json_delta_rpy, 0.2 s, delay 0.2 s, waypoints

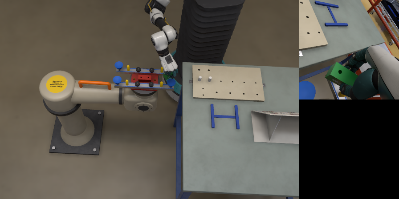R 491 -391 1003, 0 0 -100, 90 43 0, 24, tips 15 26 124, 24 65 126, 6 66 125, -10 42 57, -22 41 51. Base. Camera 1438 -709 2524, -46 10 -88, 17 98 2

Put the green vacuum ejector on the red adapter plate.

{"arm": {"position": {"x": -44.6, "y": -105.3, "z": -9.7}, "rotation": {"roll": 0.1, "pitch": 0.1, "yaw": -29.2}, "grip": 0.10, "thumb": {"thumb_x": 2.4, "thumb_y": 24.8, "thumb_z": -8.2}, "index": {"index_x": -1.5, "index_y": -13.6, "index_z": -4.1}, "middle": {"middle_x": -0.4, "middle_y": -11.7, "middle_z": -4.8}, "ring": {"ring_x": -0.2, "ring_y": 0.2, "ring_z": -0.1}, "little": {"little_x": 0.6, "little_y": -0.8, "little_z": 0.5}}, "base": {"forward": -0.4, "left": -0.5, "turn_left": 0.0}}
